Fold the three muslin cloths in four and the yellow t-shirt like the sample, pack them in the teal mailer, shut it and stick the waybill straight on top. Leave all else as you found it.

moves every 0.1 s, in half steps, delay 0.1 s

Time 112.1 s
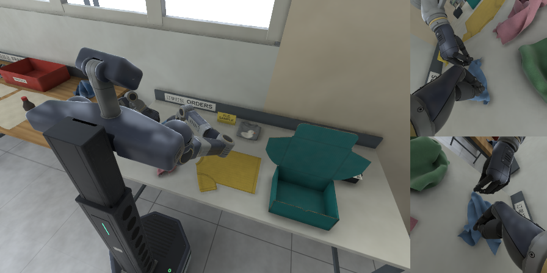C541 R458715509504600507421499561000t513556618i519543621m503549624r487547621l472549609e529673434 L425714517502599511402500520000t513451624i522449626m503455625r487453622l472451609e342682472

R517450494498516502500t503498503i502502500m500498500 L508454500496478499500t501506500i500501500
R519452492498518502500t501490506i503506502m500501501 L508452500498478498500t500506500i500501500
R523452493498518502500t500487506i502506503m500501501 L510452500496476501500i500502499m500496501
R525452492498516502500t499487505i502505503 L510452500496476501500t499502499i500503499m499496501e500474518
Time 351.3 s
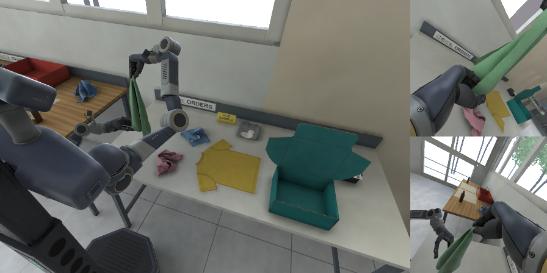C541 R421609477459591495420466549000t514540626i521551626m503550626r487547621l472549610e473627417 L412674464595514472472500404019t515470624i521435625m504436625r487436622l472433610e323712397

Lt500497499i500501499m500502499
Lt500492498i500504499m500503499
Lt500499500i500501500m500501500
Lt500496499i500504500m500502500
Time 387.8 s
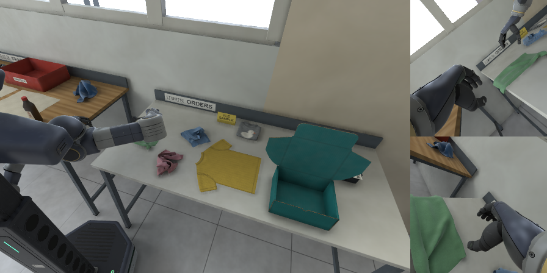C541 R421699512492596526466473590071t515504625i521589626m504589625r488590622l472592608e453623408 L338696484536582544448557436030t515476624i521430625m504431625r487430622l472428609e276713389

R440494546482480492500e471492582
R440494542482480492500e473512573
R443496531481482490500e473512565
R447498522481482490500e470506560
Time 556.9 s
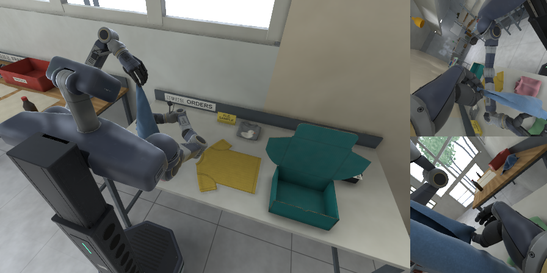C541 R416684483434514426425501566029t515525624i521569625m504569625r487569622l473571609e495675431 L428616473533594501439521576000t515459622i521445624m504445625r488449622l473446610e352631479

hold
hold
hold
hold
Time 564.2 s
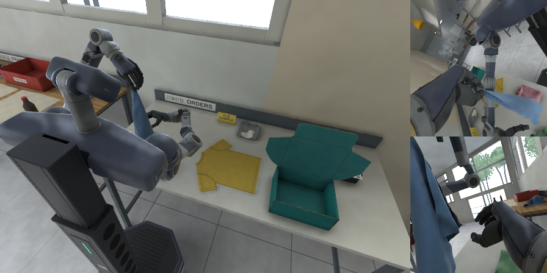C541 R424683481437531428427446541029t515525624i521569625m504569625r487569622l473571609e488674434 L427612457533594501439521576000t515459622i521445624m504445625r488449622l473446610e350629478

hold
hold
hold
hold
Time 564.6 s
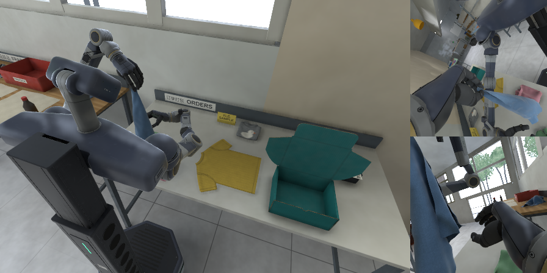C541 R424683481437531428427446541029t515525624i521569625m504569625r487569622l473571609e488674434 L427612457533594501439521576000t515459622i521445624m504445625r488449622l473446610e350629478

hold
hold
hold
hold
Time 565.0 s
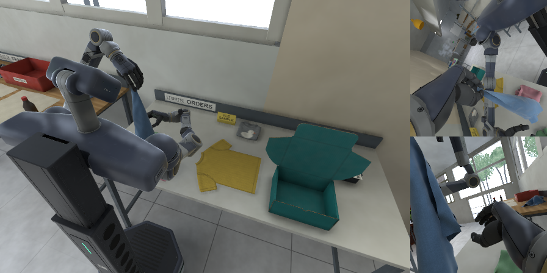C541 R424683481437531428427446541029t515525624i521569625m504569625r487569622l473571609e488674434 L427612457533594501439521576000t515459622i521445624m504445625r488449622l473446610e350629478

hold
hold
hold
hold
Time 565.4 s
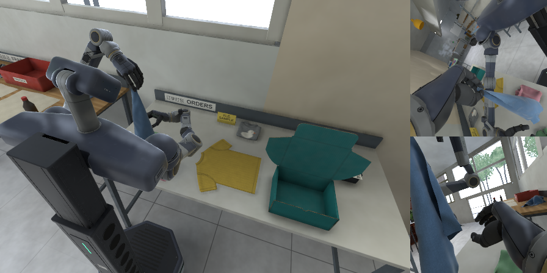C541 R424683481437531428427446541029t515525624i521569625m504569625r487569622l473571609e488674434 L427612457533594501439521576000t515459622i521445624m504445625r488449622l473446610e350629478

hold
hold
hold
hold
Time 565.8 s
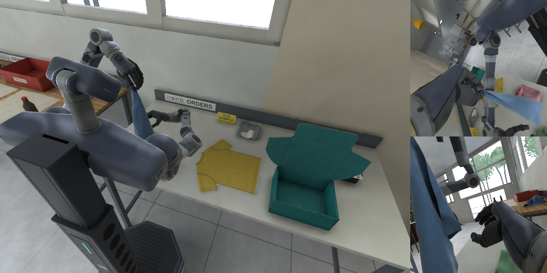C541 R424683481437531428427446541029t515525624i521569625m504569625r487569622l473571609e488674434 L427612457533594501439521576000t515459622i521445624m504445625r488449622l473446610e350629478

hold
hold
hold
hold
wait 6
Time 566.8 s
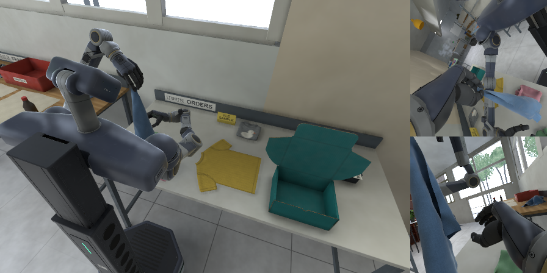C541 R424683481437531428427446541029t515525624i521569625m504569625r487569622l473571609e488674434 L427612457533594501439521576000t515459622i521445624m504445625r488449622l473446610e350629478

hold
hold
hold
hold
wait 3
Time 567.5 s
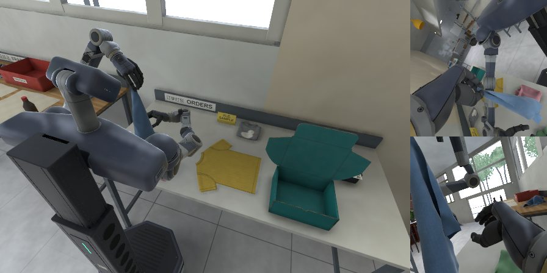C541 R424683481437531428427446541029t515525624i521569625m504569625r487569622l473571609e488674434 L427612457533594501439521576000t515459622i521445624m504445625r488449622l473446610e350629478

hold
hold
hold
hold
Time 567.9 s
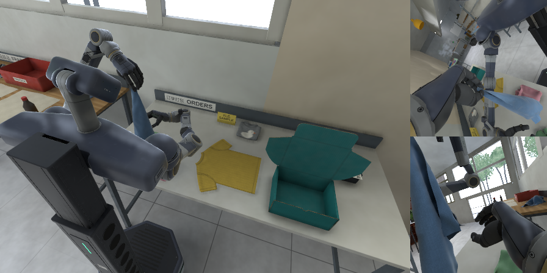C541 R424683481437531428427446541029t515525624i521569625m504569625r487569622l473571609e488674434 L427612457533594501439521576000t515459622i521445624m504445625r488449622l473446610e350629478

hold
hold
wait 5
R501496496502500502500
R501492496503498503500
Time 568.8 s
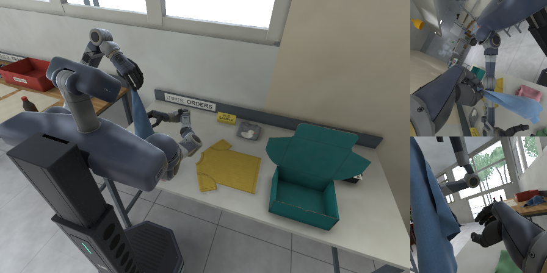C541 R424682480437531429427445541029t515525624i521569625m504569625r487569622l473571609e489674434 L427612457533594501439521576000t515459622i521445624m504445625r488449622l473446610e350629478

R501488494503496505500
R500484492504496507500
R500484490506496509500
R499484488506494511500
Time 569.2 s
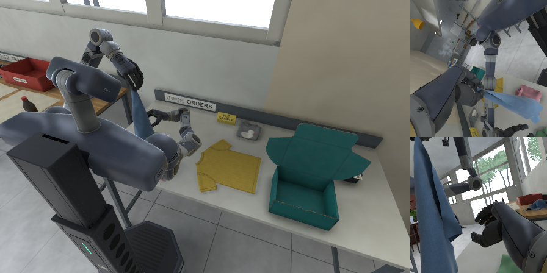C541 R424680480438530428429440537029t515525624i521569625m504569625r487569622l473571609e488674434 L427612457533594501439521576000t515459622i521445624m504445625r488449622l473446610e350629478

R497484486507492513500
R497486486506494511500
R497492486506494511500
R497494484506494511500
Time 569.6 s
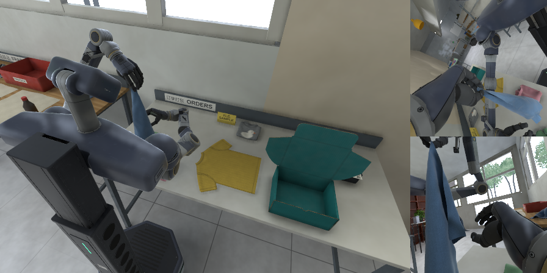C541 R424677478439528426432433531029t515525624i521569625m504569625r487569622l473571609e486674435 L427612457533594501439521576000t515459622i521445624m504445625r488449622l473446610e350629478

R496496482506496509500
R494498483503498505500
R492500483
R490500482
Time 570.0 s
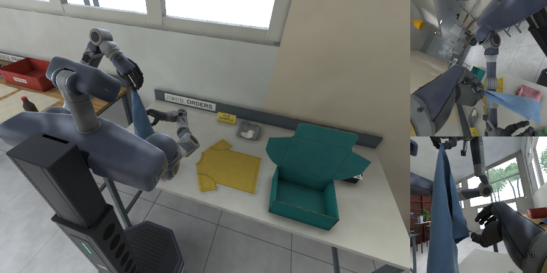C541 R422677475439527426435429527029t515525624i521569625m504569625r487569622l473571609e485676434 L427612457533594501439521576000t515459622i521445624m504445625r488449622l473446610e350629478

R488502482
R488504482
R491504486
R496502491
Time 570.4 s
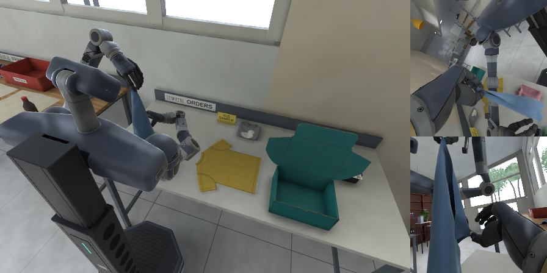C541 R420678472439527426435429527029t515525624i521569625m504569625r487569622l473571609e486679432 L427612457533594501439521576000t515459622i521445624m504445625r488449622l473446610e350629478

R499500494
hold
hold
hold
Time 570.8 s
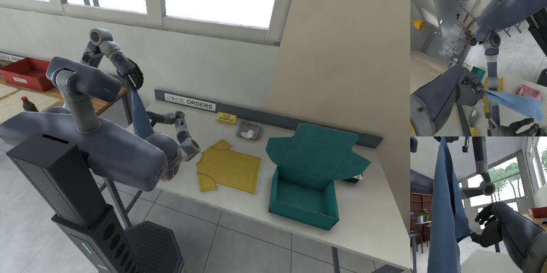C541 R419678471439527426435429527029t515525624i521569625m504569625r487569622l473571609e486680431 L427612457533594501439521576000t515459622i521445624m504445625r488449622l473446610e350629478

hold
hold
hold
hold
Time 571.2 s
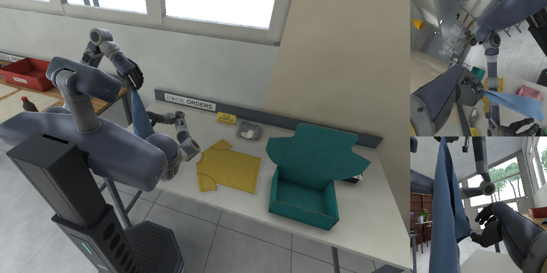C541 R419678471439527426435429527029t515525624i521569625m504569625r487569622l473571609e486680431 L427612457533594501439521576000t515459622i521445624m504445625r488449622l473446610e350629478

hold
R500504498
R500508500
R500512500
R498514500
R494510499
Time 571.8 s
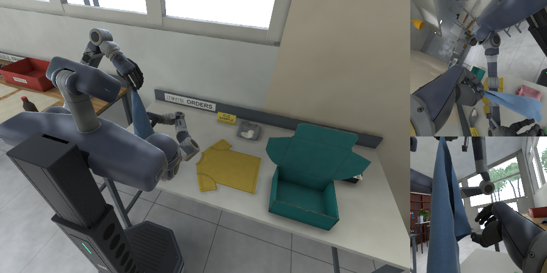C541 R419680472439527426435429527029t515525624i521569625m504569625r487569622l473571609e485680431 L427612457533594501439521576000t515459622i521445624m504445625r488449622l473446610e350629478

R491506496
R490504494
R492500493
R495498495
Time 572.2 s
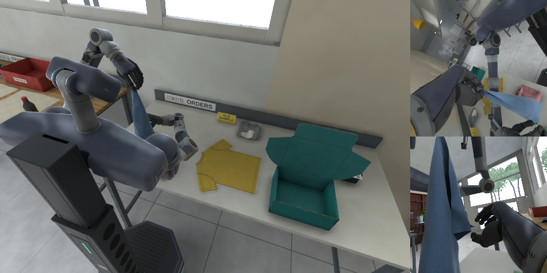C541 R417682472439527426435429527029t515525624i521569625m504569625r487569622l473571609e484680432 L427612457533594501439521576000t515459622i521445624m504445625r488449622l473446610e350629478

hold
hold
hold
hold
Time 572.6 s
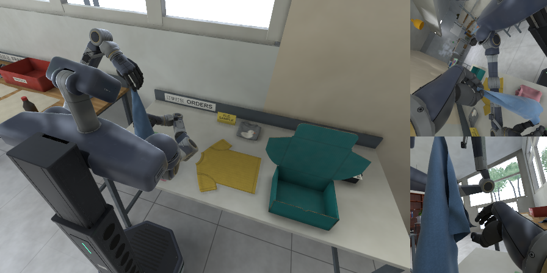C541 R417682471439527426435429527029t515525624i521569625m504569625r487569622l473571609e484680432 L427612457533594501439521576000t515459622i521445624m504445625r488449622l473446610e350629478

hold
hold
hold
hold
hold
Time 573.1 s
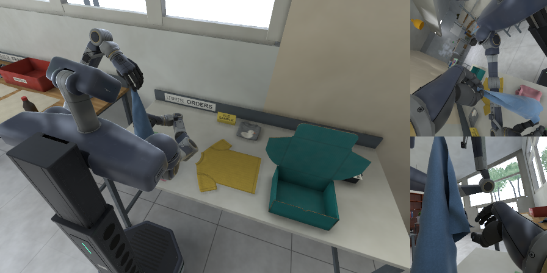C541 R417682471439527426435429527029t515525624i521569625m504569625r487569622l473571609e484680432 L427612457533594501439521576000t515459622i521445624m504445625r488449622l473446610e350629478

hold
hold
hold
hold
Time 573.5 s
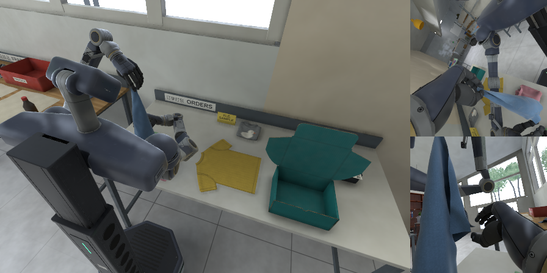C541 R417682471439527426435429527029t515525624i521569625m504569625r487569622l473571609e484680432 L427612457533594501439521576000t515459622i521445624m504445625r488449622l473446610e350629478

hold
hold
hold
hold
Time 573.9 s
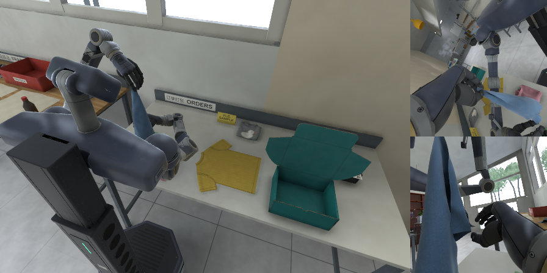C541 R417682471439527426435429527029t515525624i521569625m504569625r487569622l473571609e484680432 L427612457533594501439521576000t515459622i521445624m504445625r488449622l473446610e350629478

hold
hold
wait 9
R500498492
R499498488
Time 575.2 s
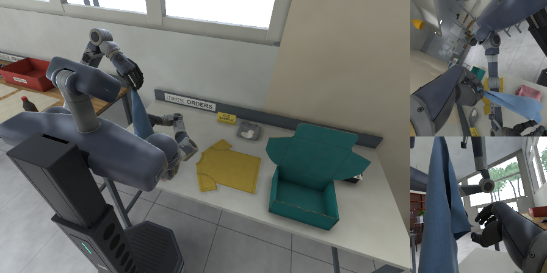C541 R417682471439527426435429527029t515525624i521569625m504569625r487569622l473571609e484681431 L427612457533594501439521576000t515459622i521445624m504445625r488449622l473446610e350629478

R499496486
R499496486
R499498486
R499498488
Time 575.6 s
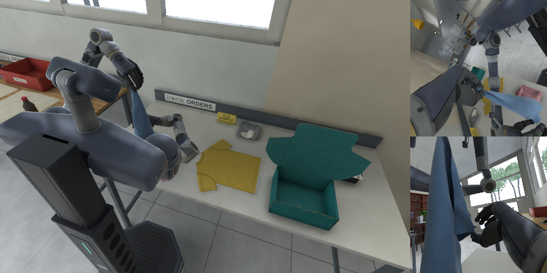C541 R416681469439527426435429527029t515525624i521569625m504569625r487569622l473571609e485682430 L427612457533594501439521576000t515459622i521445624m504445625r488449622l473446610e350629478

R500498492
hold
hold
hold
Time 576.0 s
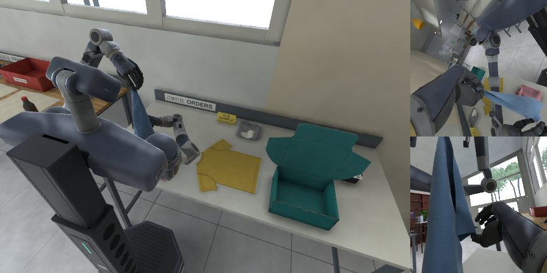C541 R416681468439527426435429527029t515525624i521569625m504569625r487569622l473571609e486683429 L427612457533594501439521576000t515459622i521445624m504445625r488449622l473446610e350629478

hold
hold
hold
Rt500505500i500495500m500495500r500495500l500495500
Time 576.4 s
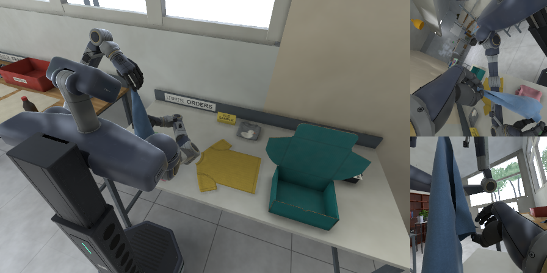C541 R416681468439527426435429527029t515525624i521569625m504569625r487569622l473571609e486683429 L427612457533594501439521576000t515459622i521445624m504445625r488449622l473446610e350629478

hold
Rm500495500r500495500l500495500
Rt500504500i500495500m500495500r500495500l500495500
Rt500504500
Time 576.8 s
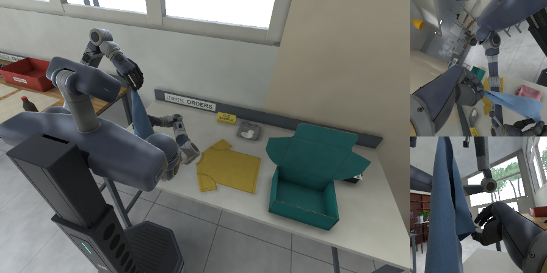C541 R416681468439527426435429527018t515530624i521563625m504563625r487563622l472565609e486683429 L427612457533594501439521576000t515459622i521445624m504445625r488449622l473446610e350629478

Rt500502500i500498500m500499500r500495500l500494500
Ri500499500m500499500r500499500l500498500
Rt500502500i500498500m500499500r500495500l500495500
Rt500501500i500499500m500499500r500501500l500500501
Rl500501500
Rr500503500l500504500
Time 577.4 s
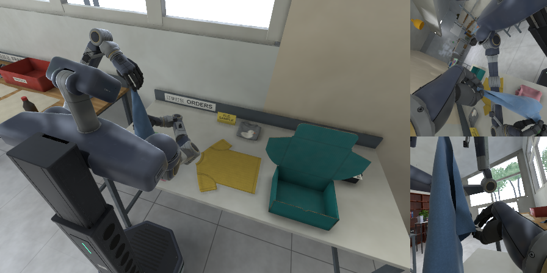C541 R416681468439527426435429527011t515534624i521560625m504560625r487558622l472559609e486683429 L427612457533594501439521576000t515459622i521445624m504445625r488449622l473446610e350629478

hold
hold
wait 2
Rt500505500i500495500m500495500r500494500l500494500
hold
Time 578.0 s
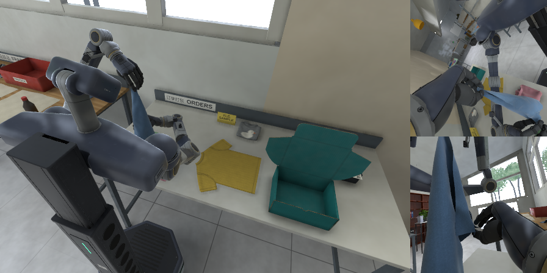C541 R416681468439527426435429527012t515534624i521560625m504560625r487561622l472563609e486683429 L427612457533594501439521576000t515459622i521445624m504445625r488449622l473446610e350629478

Ri500495500m500495500
Rt500504500i500494500m500494500r500494500l501494500
Rt500504500i500495500m500495500r500494500l500494500
Rt500504500i500494499m500494500r500494500l500494500
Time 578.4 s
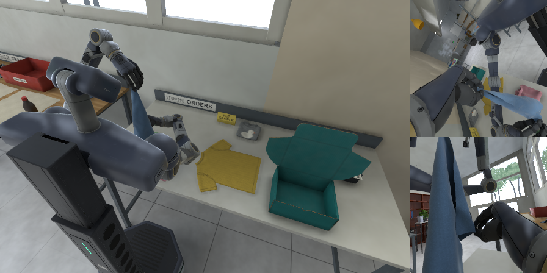C541 R416681468439527426435429527001t515539624i521554626m504554626r487554622l472557609e486683429 L427612457533594501439521576000t515459622i521445624m504445625r488449622l473446610e350629478

Rt500506500i500494498m500494499r501495499l500495500
Rt500507499
hold
Rt500506498i499497499m500499499
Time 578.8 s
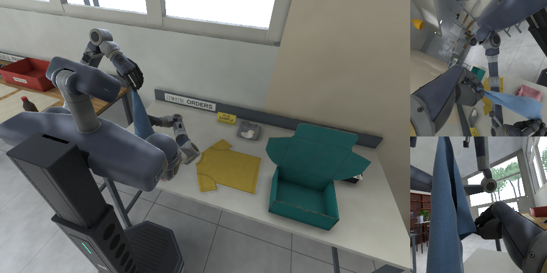C541 R416681468439527426435429527000t515540626i522552626m504548626r488547621l472550610e486683429 L427612457533594501439521576000t515459622i521445624m504445625r488449622l473446610e350629478

Rt501510496i499494498m500498499
Rt501512496i499493498
hold
hold
hold
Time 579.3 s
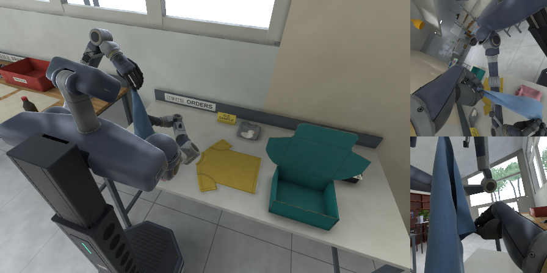C541 R416681468439527426435429527000t515541625i522552626m504548626r488547621l472549610e486683429 L427612457533594501439521576000t515459622i521445624m504445625r488449622l473446610e350629478

Rm500497498
hold
hold
hold
hold
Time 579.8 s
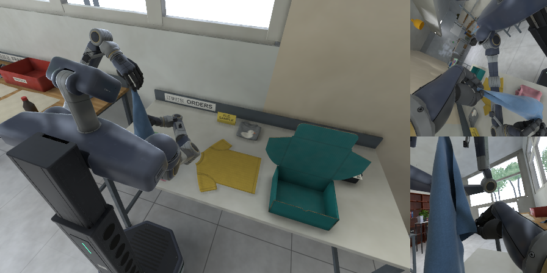C541 R416681468439527426435429527000t515541625i522552626m504547625r488547621l472549610e486683429 L427612457533594501439521576000t515459622i521445624m504445625r488449622l473446610e350629478

hold
hold
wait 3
Re490502500
Re483508498
